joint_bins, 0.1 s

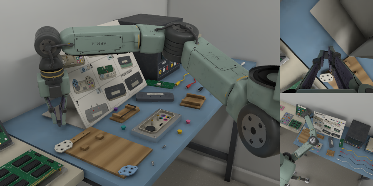R joints 34 105 -91 84 -83 91 86, 812 74 51, 10 -9 -99, -58 -82 2, 10. Torso joints 570. Base. Camera 153 575 487, 53 -75 -41, -82 -58 0

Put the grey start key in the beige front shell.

142 129 131 144 129 126 131 16 128 128 128 128
